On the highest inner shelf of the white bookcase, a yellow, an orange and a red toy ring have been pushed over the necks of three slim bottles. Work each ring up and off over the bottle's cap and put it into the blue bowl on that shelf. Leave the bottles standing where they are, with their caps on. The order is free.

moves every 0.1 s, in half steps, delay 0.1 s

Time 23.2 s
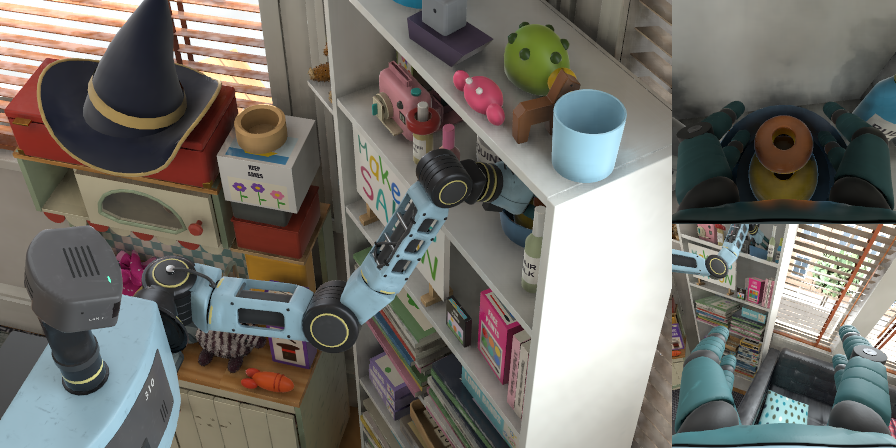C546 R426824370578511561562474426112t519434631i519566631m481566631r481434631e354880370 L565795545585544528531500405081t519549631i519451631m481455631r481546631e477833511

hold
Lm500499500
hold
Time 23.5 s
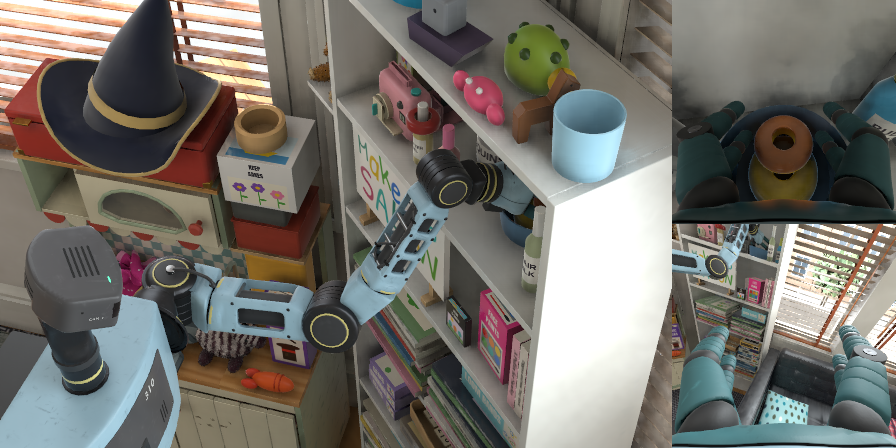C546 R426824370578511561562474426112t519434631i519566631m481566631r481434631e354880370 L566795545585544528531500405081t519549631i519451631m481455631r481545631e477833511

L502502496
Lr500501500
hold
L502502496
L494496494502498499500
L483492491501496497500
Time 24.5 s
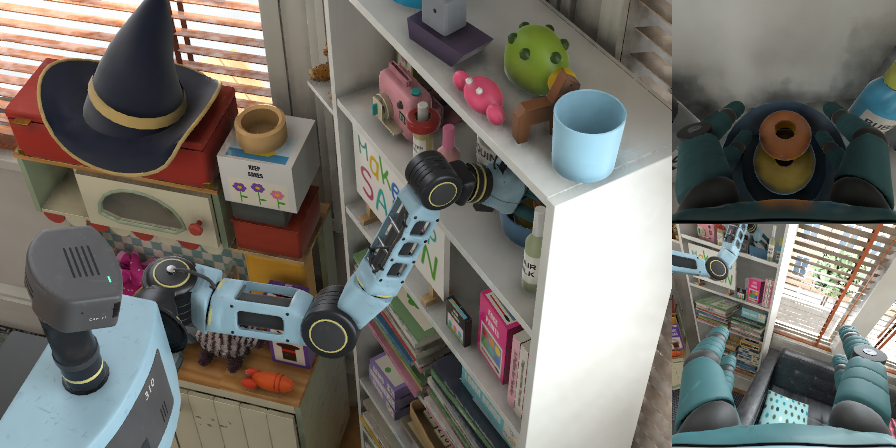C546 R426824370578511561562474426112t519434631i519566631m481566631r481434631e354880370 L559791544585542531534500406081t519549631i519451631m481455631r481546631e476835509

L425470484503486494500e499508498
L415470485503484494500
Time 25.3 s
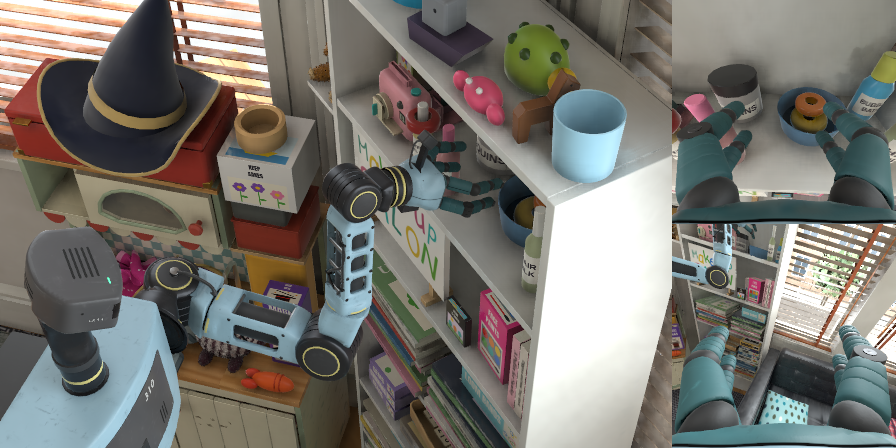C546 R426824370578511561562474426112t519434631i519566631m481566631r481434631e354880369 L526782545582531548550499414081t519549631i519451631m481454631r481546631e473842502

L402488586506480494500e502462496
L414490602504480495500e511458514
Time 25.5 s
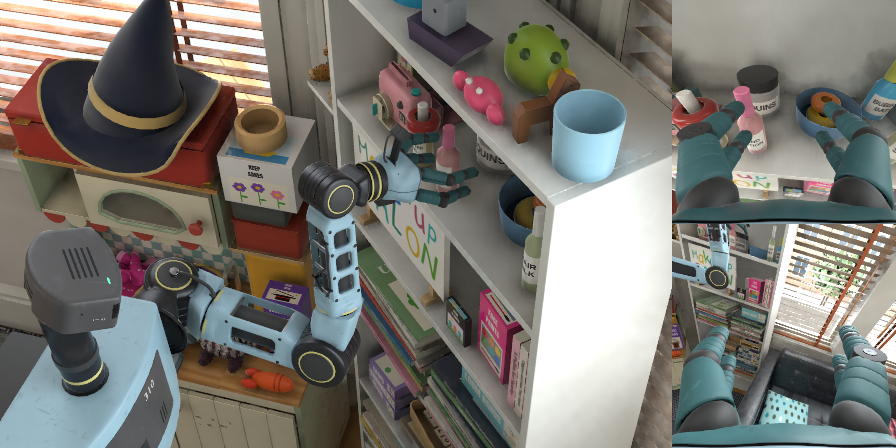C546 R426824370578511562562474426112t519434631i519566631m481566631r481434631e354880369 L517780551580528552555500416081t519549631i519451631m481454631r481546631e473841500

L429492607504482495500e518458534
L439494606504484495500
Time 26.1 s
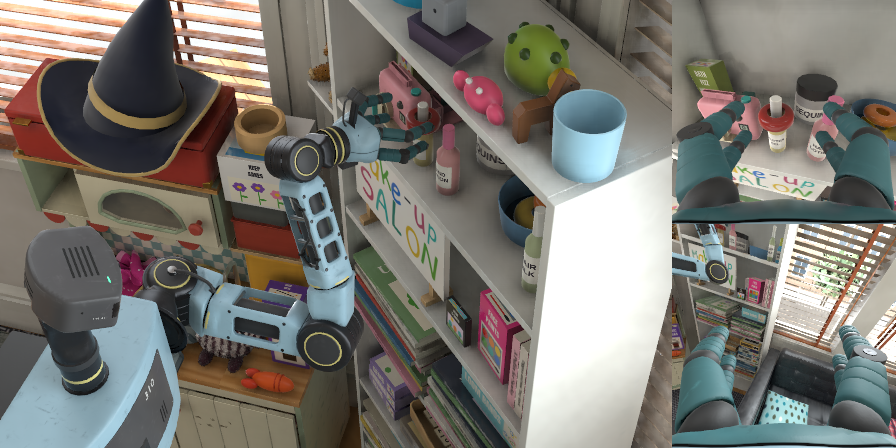C546 R426824370578511561562474426112t519434631i519566631m481566631r481434631e354880369 L504779573576524561563500422081t519549631i519451631m481454631r481546631e475837506

hold
hold
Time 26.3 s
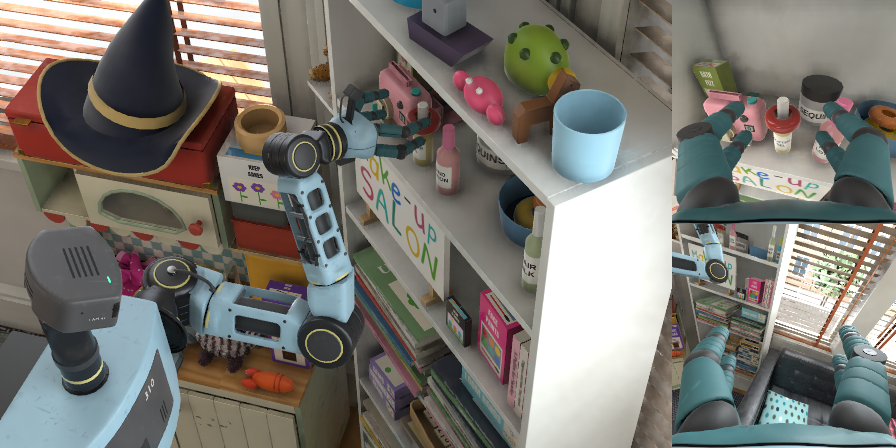C546 R426824370578511561562474426112t519434631i519566631m481566631r481434631e354880369 L504778574575524561563500422081t519549631i519451631m481454631r481546631e475837506

hold
hold
L513506506t500496500i500504500m500503500r500497500
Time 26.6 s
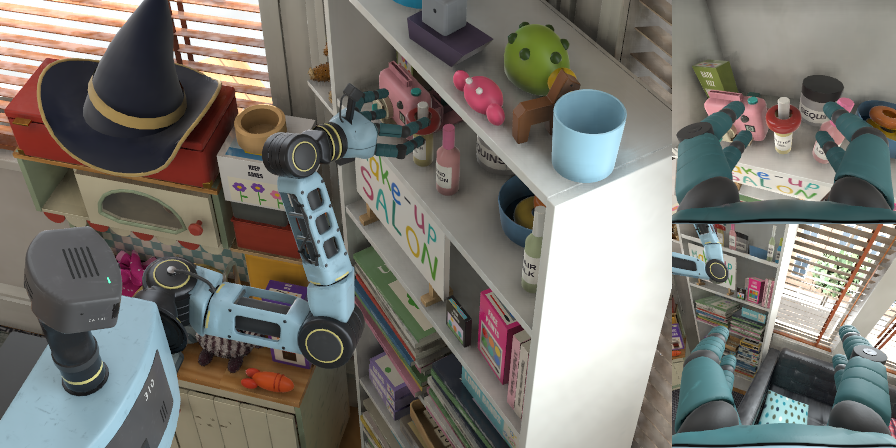C546 R426824370578511561562474426112t519434631i519566631m481566631r481434631e354880369 L504778574575524561563500422081t519549631i519451631m481454631r481546631e475837506

L525512515500498500500
L540518528t500496500i500504500
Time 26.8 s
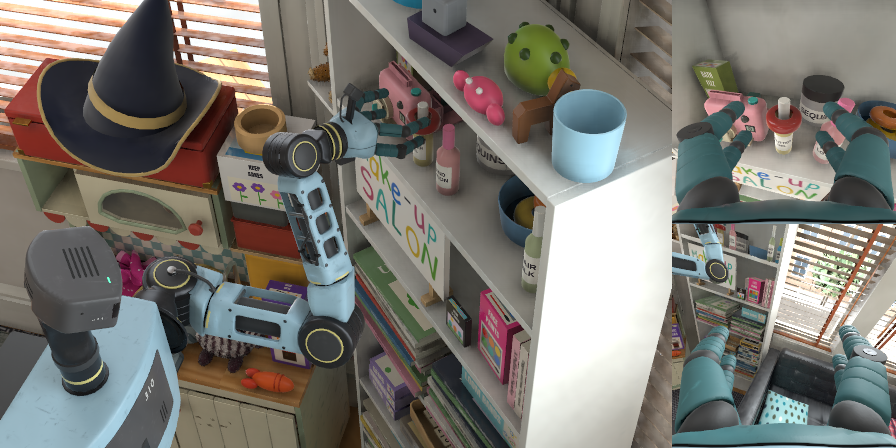C546 R426824370578511561562474426112t519434631i519566631m481566631r481434631e354880369 L505779575575524561563500422078t519547631i519452631m481456631r481545631e475837507

L549520536t500501500i500499500m500501500r500499500
L549518536t500495500i500508500m500509500r500491500
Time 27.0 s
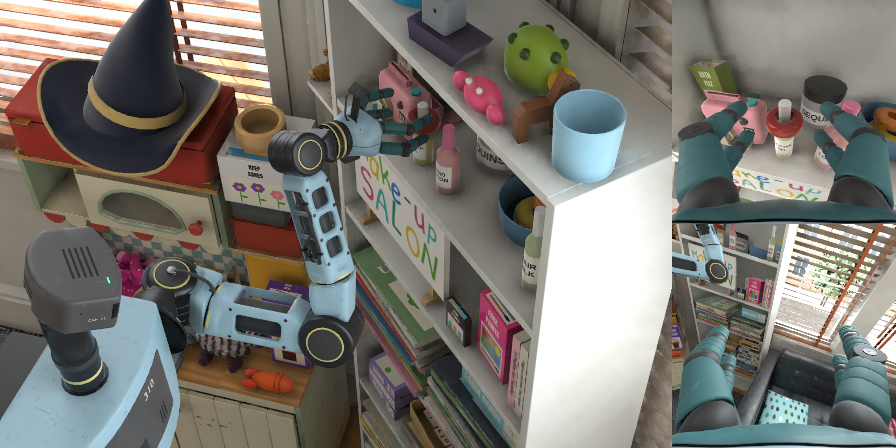C546 R426824370578511561562474426112t519434631i519566631m481566631r481434631e354880369 L508780577575525562564500423074t519545631i519454631m481457631r481543631e475838508

L542516528t500498500i500503500m500501500r500499500
L528510516t500493500i500510500m500509500r500491500
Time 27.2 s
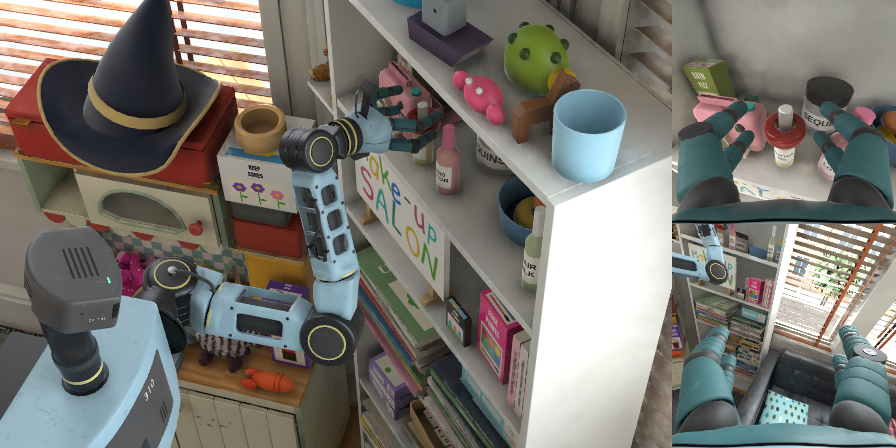C546 R426824370578511561562474426112t519434631i519566631m481566631r481434631e354880369 L511781581575525562564500423070t519543631i519457631m481460631r481540631e476839509

Lt500501500i500499500m500496500r500504500
Lt500501500r500504500
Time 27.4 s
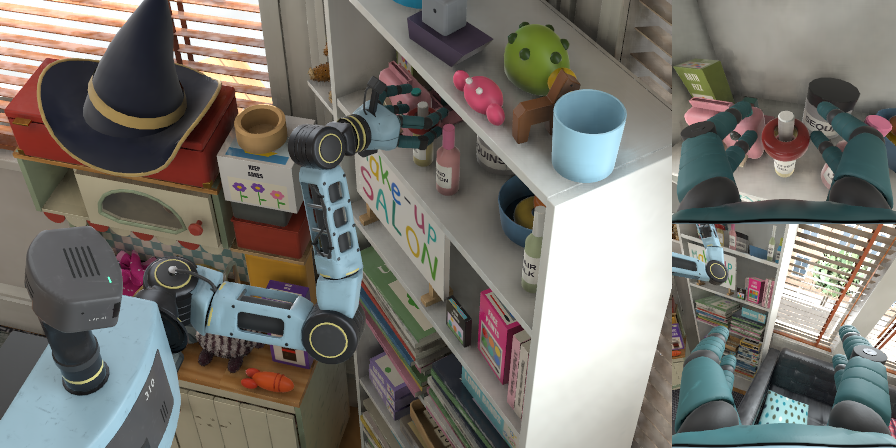C546 R426824370578511561562474426112t519434631i519566631m481566631r481434631e354880369 L513782582575525562564500423064t519540631i519460631m481462631r481538631e476839510

Lm500494500
Lm500497500
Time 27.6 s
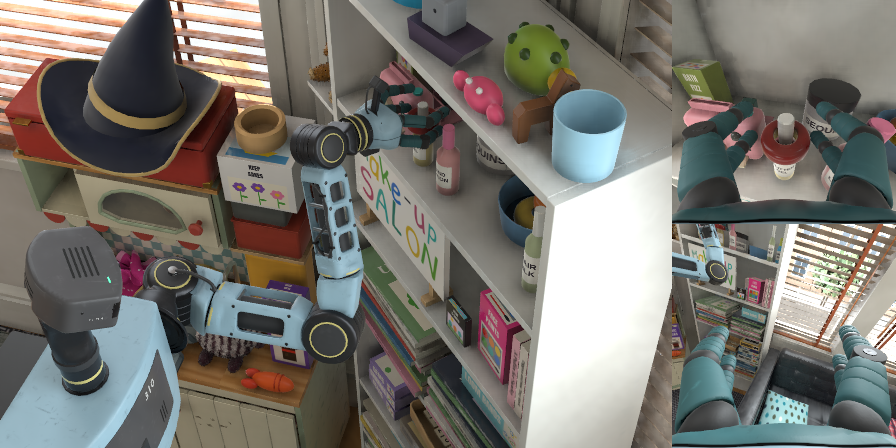C546 R426824370578511561562474426112t519434631i519566631m481566631r481434631e354880369 L514782582575524562564500423067t519542631i519458632m481459631r481541631e476839510

hold
Lm500508500r500492500
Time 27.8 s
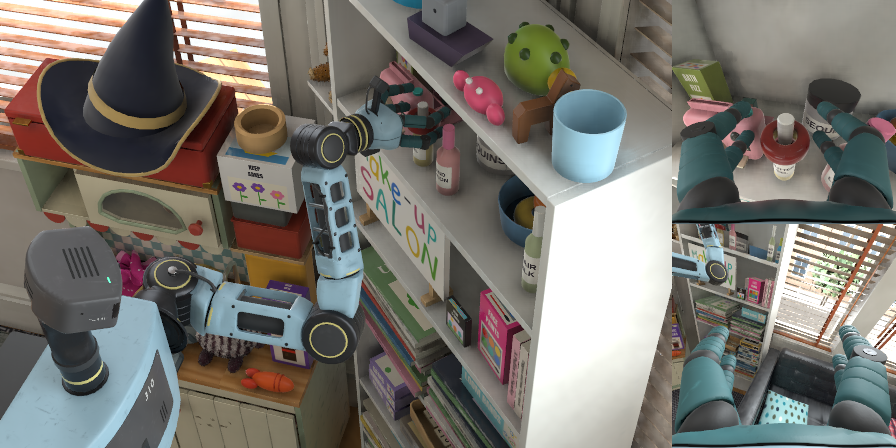C546 R426824370578511561562474426112t519434631i519566631m481566631r481434631e354880369 L514782582575524562564500423069t519542631i519457631m481457631r481542631e476839510

Lm500513500r500487500
Lm500513500r500487500
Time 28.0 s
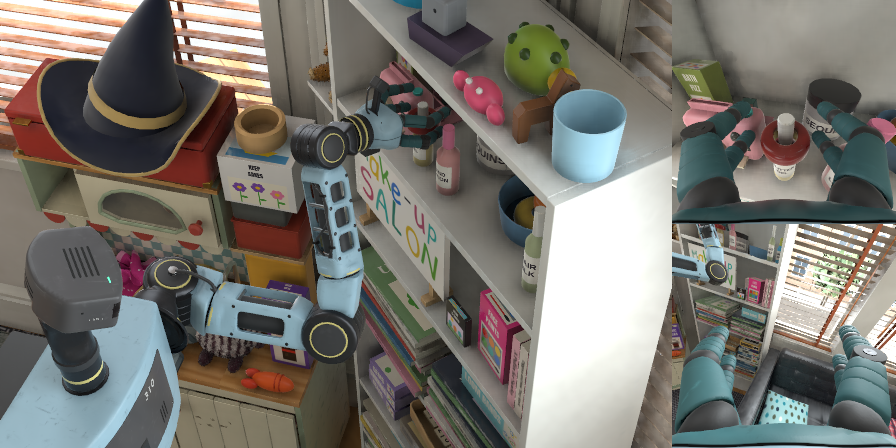C546 R426824370578511561562474426112t519434631i519566631m481566631r481434631e354880369 L514782583575524562564500423069t519542631i519457631m481463631r481537631e476839510

Lm500513499
Lm500513498r500492499
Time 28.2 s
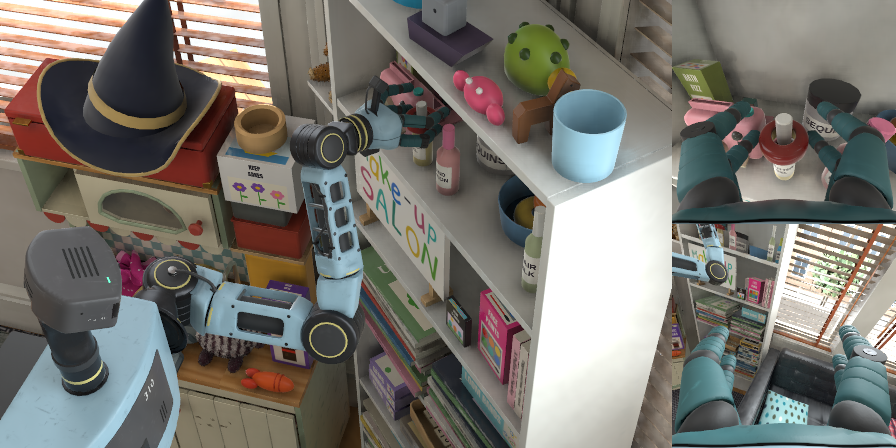C546 R426824370578511561562474426112t519434631i519566631m481566631r481434631e354880369 L514782582575524562564500423069t519542631i519457631m481466631r481534632e476839510

Lm500513498r500488498
hold
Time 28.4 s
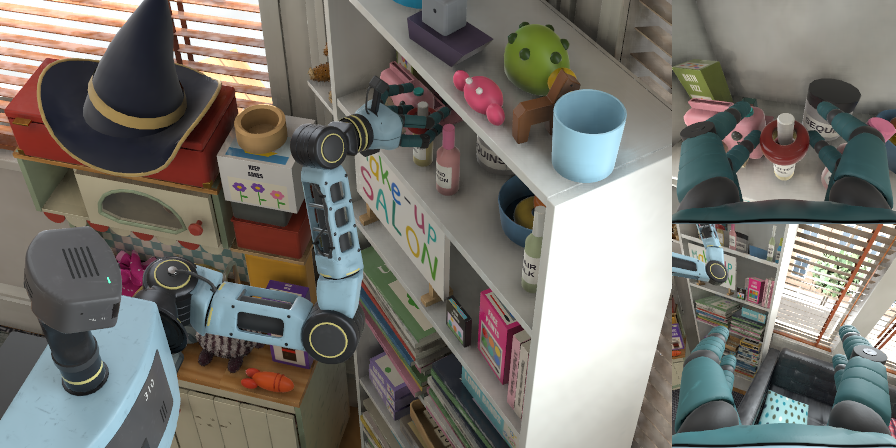C546 R426824370578511561562474426112t519434631i519566631m481566631r481434631e354880369 L514782582575524562564500423069t519542631i519457631m481467631r481534632e476839510

L502502496m500511498
hold
hold
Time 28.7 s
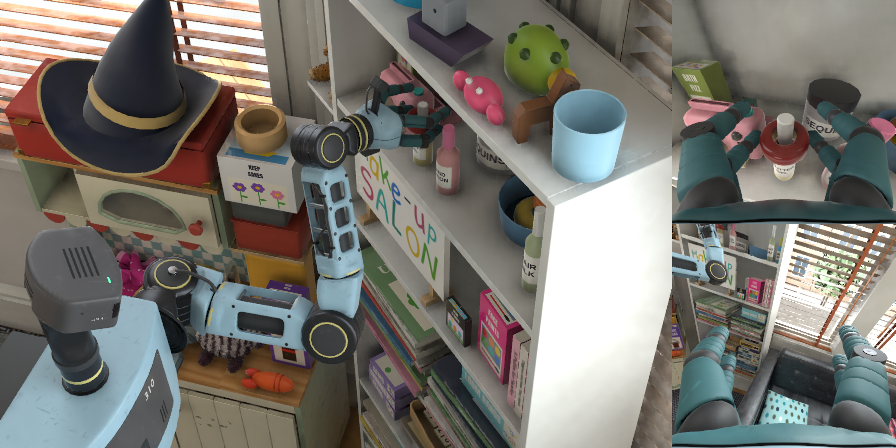C546 R426824370578511561562474426112t519434631i519566631m481566631r481434631e354880369 L514782582575524562564500423069t519542631i519457631m481467631r481534632e476839510

L502490496
L502478496
L501464495
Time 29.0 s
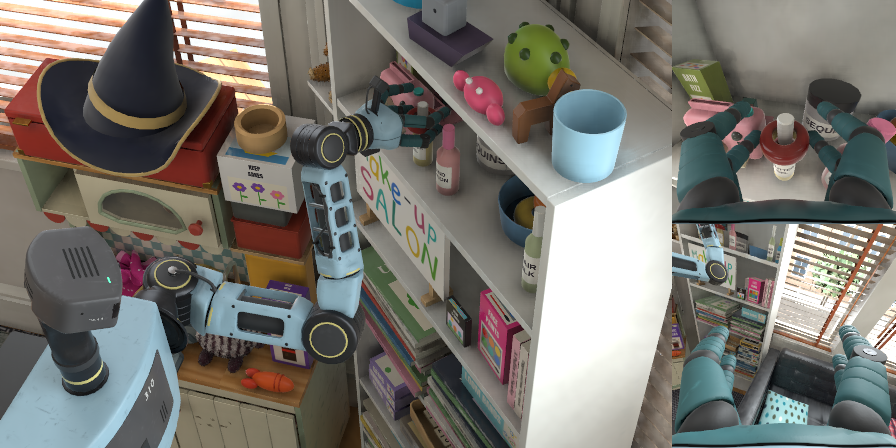C546 R426824370578511561562474426112t519434631i519566631m481566631r481434631e354880369 L514781583575524562564500423069t519542631i519457631m481467631r481534632e476838510

L503458494
L503454494
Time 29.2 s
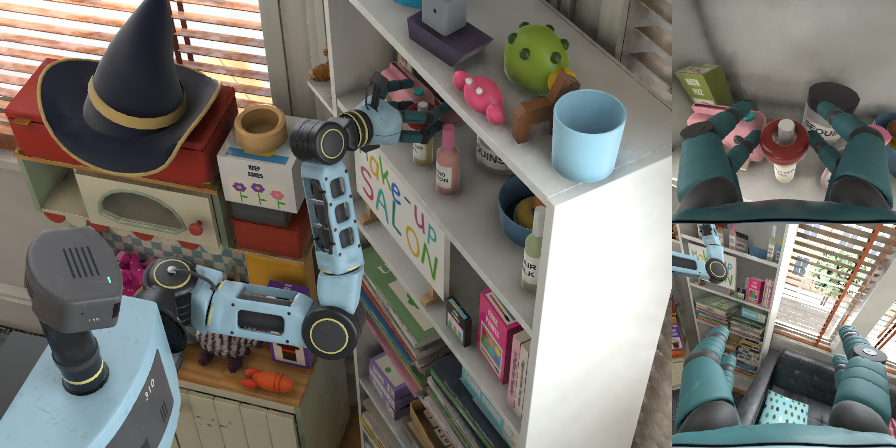C546 R426824370578511561562474426112t519434631i519566631m481566631r481434631e354880369 L514779583575525562564500423069t519542631i519457631m481467631r481534632e476835511

L503454494503500501500
L502458496
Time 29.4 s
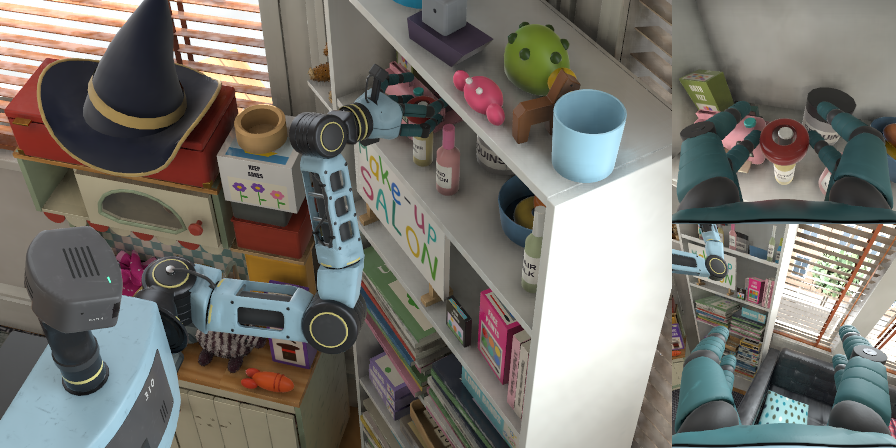C546 R426824370578511561562474426112t519434631i519566631m481566631r481434631e354880369 L514775582575525562564500423069t519542631i519457631m481467631r481534632e477831511

L502464496
L502476496
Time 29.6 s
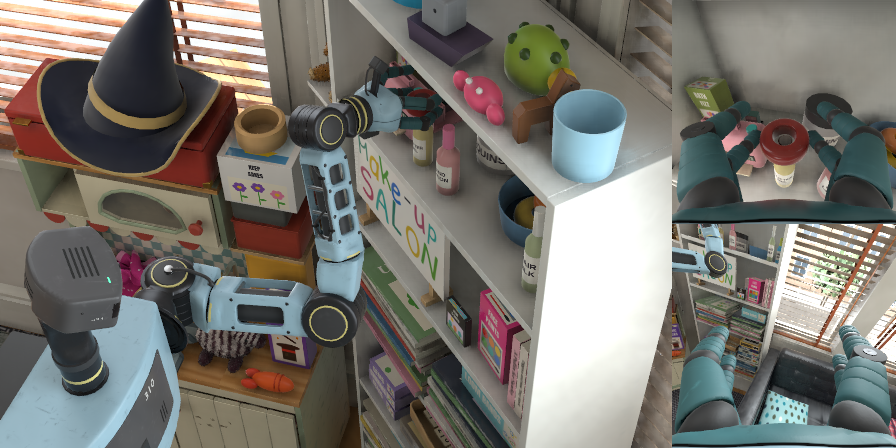C546 R426824370578511561562474426112t519434631i519566631m481566631r481434631e354880369 L514771583575525562564500423069t519542631i519457631m481467631r481534632e477828512

hold
hold
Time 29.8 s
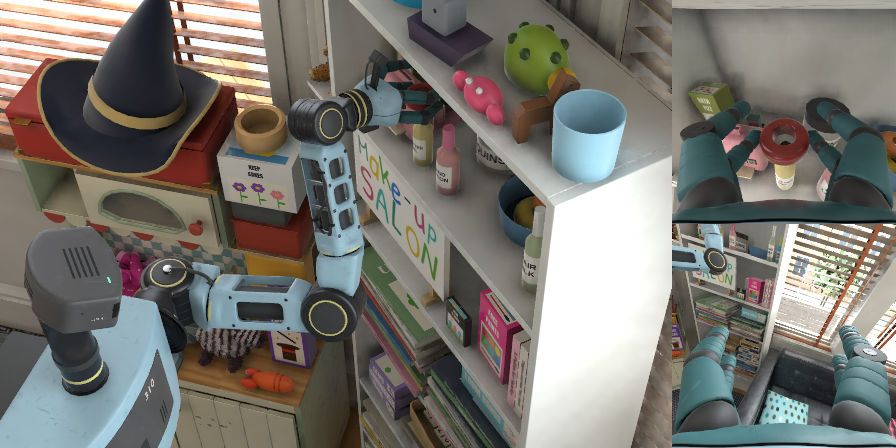C546 R426824370578511561562474426112t519434631i519566631m481566631r481434631e354880369 L514769583575524562564500423069t519542631i519457631m481467631r481534632e477827512

hold
L503500494
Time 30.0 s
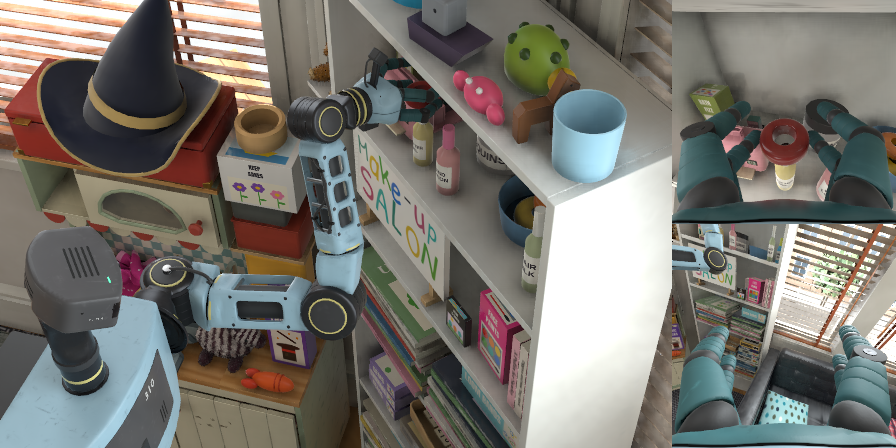C546 R426824370578511561562474426112t519434631i519566631m481566631r481434631e354880369 L514769583575524562564500423069t519542631i519457631m481467631r481534632e477827512

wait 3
L506496483500502500500
L508488467498504501500
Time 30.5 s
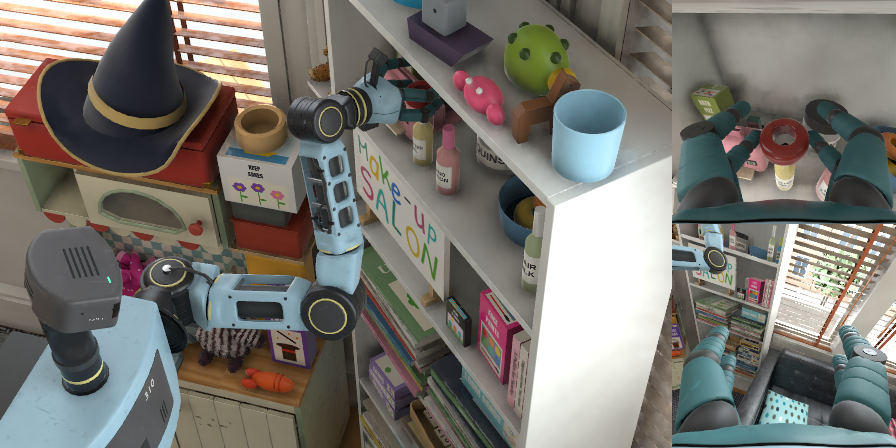C546 R426824370578511561562474426112t519434631i519566631m481566631r481434631e354880369 L514769582575524562564500423069t519542631i519457631m481467631r481534632e477827512

L515480442498508501500
L519474422498510501500
